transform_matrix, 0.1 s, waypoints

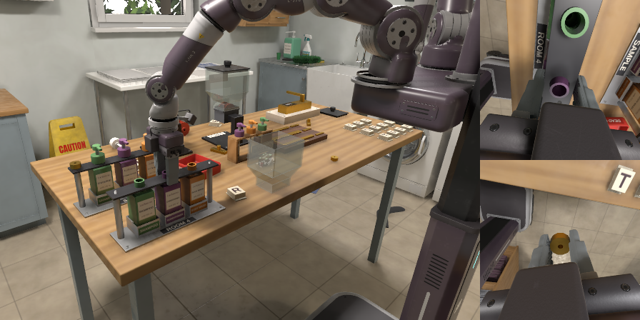R 244 -398 199, 0 0 -100, 36 -93 0, 27. L 385 570 131, 1 0 -100, 100 0 1, 42. Base. Camera -303 965 521, 67 -63 -40, -67 -74 3
right matrix: 0.934 0.356 0.003 0.244 0.356 -0.935 0.003 -0.398 0.003 -0.002 -1.000 0.199; gripper: 0.027
left matrix: 0.001 1.000 0.006 0.385 1.000 -0.001 -0.002 0.570 -0.002 0.006 -1.000 0.131; gripper: 0.042
base: 0.000 0.000 0.000

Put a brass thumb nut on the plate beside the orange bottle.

right matrix: 0.935 0.356 0.003 0.244 0.356 -0.935 0.003 -0.399 0.004 -0.002 -1.000 0.199; gripper: 0.021
left matrix: 0.002 1.000 0.007 0.385 1.000 -0.002 -0.002 0.570 -0.002 0.007 -1.000 0.124; gripper: 0.033
